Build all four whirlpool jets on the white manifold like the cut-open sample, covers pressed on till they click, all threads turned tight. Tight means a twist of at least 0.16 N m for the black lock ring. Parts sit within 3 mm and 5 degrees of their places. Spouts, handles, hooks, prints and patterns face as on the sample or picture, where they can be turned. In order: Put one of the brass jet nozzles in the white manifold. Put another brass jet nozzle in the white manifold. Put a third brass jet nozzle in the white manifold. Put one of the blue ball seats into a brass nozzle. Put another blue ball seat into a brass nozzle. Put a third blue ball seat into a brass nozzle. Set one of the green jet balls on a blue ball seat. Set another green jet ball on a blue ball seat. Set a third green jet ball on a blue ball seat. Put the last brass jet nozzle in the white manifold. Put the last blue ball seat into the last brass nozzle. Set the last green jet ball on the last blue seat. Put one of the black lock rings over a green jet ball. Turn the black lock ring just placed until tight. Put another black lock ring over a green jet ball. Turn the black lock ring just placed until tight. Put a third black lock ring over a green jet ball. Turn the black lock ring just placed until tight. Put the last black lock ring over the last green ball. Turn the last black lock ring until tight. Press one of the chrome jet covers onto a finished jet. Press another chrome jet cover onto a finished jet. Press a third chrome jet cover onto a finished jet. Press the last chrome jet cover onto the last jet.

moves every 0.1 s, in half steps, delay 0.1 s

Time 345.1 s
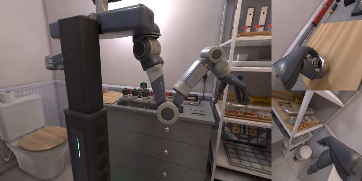C514 R606549402500600500600500503096t515488623i521606624m504606625r487607622l472604602e535558393 L398583580500600500420500440057t515490624i524418625m506418625r490460566l479461559e354509496

Lt500501500i500505500m500505500
Lt500495500i499502500m500502500
Lt500485499i499505500m500504499r500500497l500499498
L501498497t501476497i499508499m500507498l500500497
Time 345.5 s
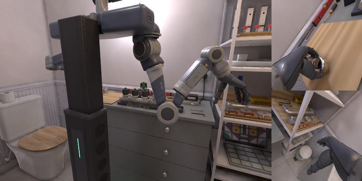C514 R606549402500600500600500503096t515488623i521606624m504606625r487607622l472604602e535558393 L397583579500600500420500440054t515489624i524421626m506420625r490460565l479461559e354509496

L506490495t501477497i499510499m500509498r500500497
L515478490501504502500t502477496i499513498m499512497r500500497l501500498
L533466481501506502500r500500497l501499498e493472499
L552456469500506500500r500500497l501499498e491464496
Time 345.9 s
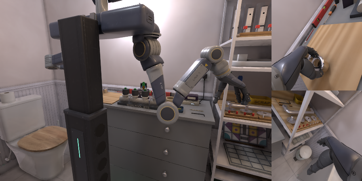C514 R606548403500600500600500503096t515488623i521606624m504606625r487607622l472604602e535558393 L400580578500600500419500442052t515488624i524421626m506420625r490460562l479461556e353507496

L567452459500508500500r500500497l500500498e491460496
L577452457502508499500e495456503
L580454455499508498500i499512498r500499497l500500498e497452508
L582456454499508498500e504454516
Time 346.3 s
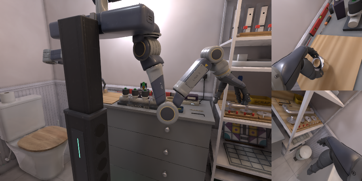C514 R606549402500600500600500503096t515488623i521606624m504606625r487607622l472604602e535559393 L418568569500600500415500447052t515488624i524421625m506421625r491460558l479460553e352495496

L582458454500508500500e507454519
L582460454500508500500r499499499l500499499e514456527
L582462454499506498500e518454531
L584462453499506498500
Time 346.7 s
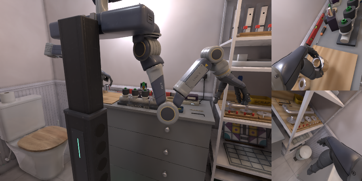C514 R606549402500600500600500503096t515488623i521606624m504606625r487607622l472604602e535558393 L436560559500600500412500452052t515488624i524421625m506421625r490458556l479459552e355485502

L583464451500508500500r500498499l500499499
L583466451500508500500e538454544
L584466453500508500500e544458547
L586466452499508498500e541484546
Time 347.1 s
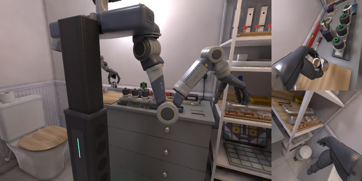C514 R606549402500600500600500503096t515488623i521606624m504606625r487607622l472604602e535559393 L455552548499600500410499457052t515488624i524421625m506421625r490457556l478458551e363475512

L583468451499506498500e542502548
L583470451499506498500e547520552
L586472452501508497500e555518555
L586474452502508499500e567524558
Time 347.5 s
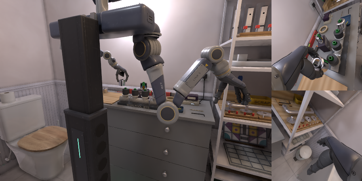C514 R606549402500600500600500503096t515488623i521606624m504606625r487607622l472604602e535558393 L475546538500600500407500463052t515488624i524421625m506421625r490457556l478458551e374477524

L586474452500506500500e575518556
L586478452499506498500e588500550
L585482450500508500500
L586486449500508500500
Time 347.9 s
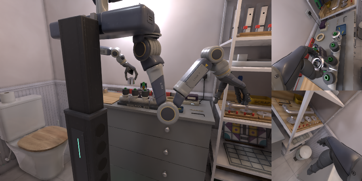C514 R606549402500600500600500503096t515488623i521606624m504606625r487607622l472604602e535558393 L494541528500600500405500468052t515488624i524421625m506421625r490457556l478458551e393478535

L587492451499506498500e603498531
L584502453499506498500e603500522
L570518458502508499500
L554530466502508499500
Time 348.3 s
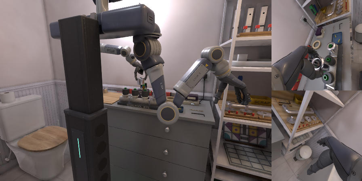C514 R606549402500600500600500503096t515488623i521606624m504606625r487607622l472604602e535558393 L513542517500600500404500473052t515488624i524421625m506421625r490457556l478458551e415479540

L530532480500506500500
L510524493499504498500
L499514498
hold
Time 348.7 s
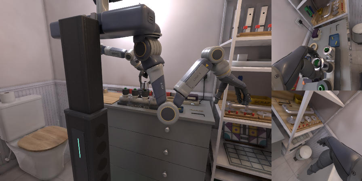C514 R606549402499600500600501503096t515488623i521606624m504606625r487607622l472604602e535558393 L518548515500600500403500476052t515488624i524421625m506421625r490457556l478458551e421483541

hold
L496498497500502500500
hold
L497498499
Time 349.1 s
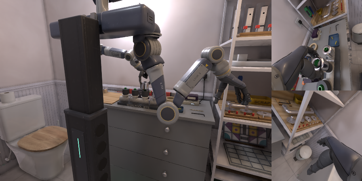C514 R606549402499600500600501503096t515488623i521606624m504606625r487607622l472604602e535558393 L517548515500600500403500477052t515488624i524421625m506421625r490457556l478458551e421483541

hold
hold
L496498502
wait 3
L497510499
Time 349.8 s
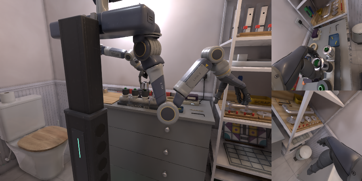C514 R606549402499600500600501503096t515488623i521606624m504606625r487607622l472604602e535558393 L517548515500600500403500477052t515488624i524421625m506421625r490457556l478458551e420483541

L496522497e504508500
L498528496e509510500
L499526498
L497530499
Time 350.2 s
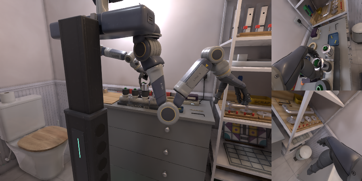C514 R606549402500600500600500503096t515488623i521606624m504606625r487607622l472604602e535558393 L517552515500600500403500477052t515488624i524421625m506421625r490457556l478458551e421486541

L497534499
L497532499
L497530499
L496526497
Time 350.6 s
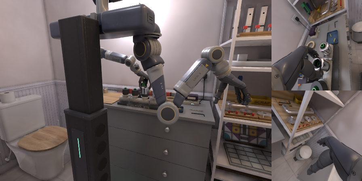C514 R606549402499600500600501503096t515488623i521606624m504606625r487607622l472604602e535559393 L517559515500600500403500477052t515488624i524421625m506421625r490457556l478458551e422490541

L496520497e506506499
Le506498499
hold
L497498499
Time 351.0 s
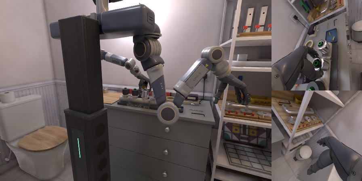C514 R606549402499600500600501503096t515488623i521606624m504606625r487607622l472604602e535559393 L517563515500600500403500477052t515488624i524421625m506421625r490457556l478458551e422492541

hold
L497500499t501471495i498515498m501514497l500500501
Lt503454485i497524494m500523493r500501501
L497502499t505445477i497530492m499528490r500500501
L497508499t507444477m499528490
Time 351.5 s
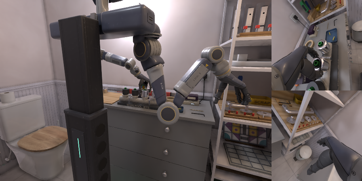C514 R606549402500600500600500503096t515488623i521606624m504606625r487607622l472604602e535559393 L517564515500600500403500477051t514487624i524422625m506421625r490457556l478458551e422492541

L497512499t507444476i497531491m499529489r500500499
L497520499
L497526499l500500499
L496530502
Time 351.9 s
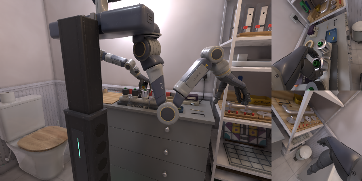C514 R606548402500600500600500503096t515488623i521606624m504606625r487607622l472604602e535559393 L517565515501600500403501477050t513487624i523422625m505421625r490457556l478458551e422494541

L496534502
hold
hold
hold
L495518503t507448481i499525494m501524493r499499500
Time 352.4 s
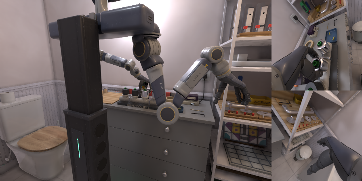C514 R606549402500600500600500503096t515488623i521606624m504606625r487607622l472604602e535559393 L518565515502600500403502477050t513488624i522423625m504423624r490457556l478458551e422494541

L495506503t505455487i499521496m501520495r499499499l500499499
L495500503t504463491i499517497m501517496
L496496500t502471495i499513499m500513498r500499498
L496494500t501480497i499509499m500509499r500499499
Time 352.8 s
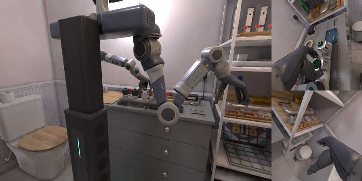C514 R607549402499600500600501503096t515488623i521606624m504606625r487607622l472604602e536559393 L518565515501600500403500477051t515489624i524423625m506422624r490456554l477457550e422494541

L495490498t500485499i499507500m500507500
Lt500487499i499506499m500506499r500500501
Lt500489499i499506499m500506499l501501501
Lt500490499i499505499m500506499r500501501
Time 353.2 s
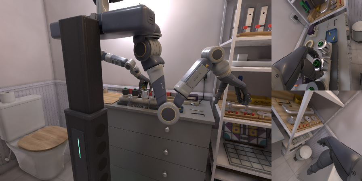C514 R607549402499600500600501503096t515488623i521606624m504606625r487607622l472604602e535559393 L517564515500600500403500477053t515489625i524421625m506420626r490457555l478458550e422494541

Lt500491500m500505499r500501502l501501502
Lt500494500i500504500m500504499
L497494499t500498500i500501500m500502500r500499500l500499500
Lt500501500i500499500m500499500r500499499l500499499
L497494499t500502500i500498500m500498500
Lt500503500i500497500m500497500r500500499
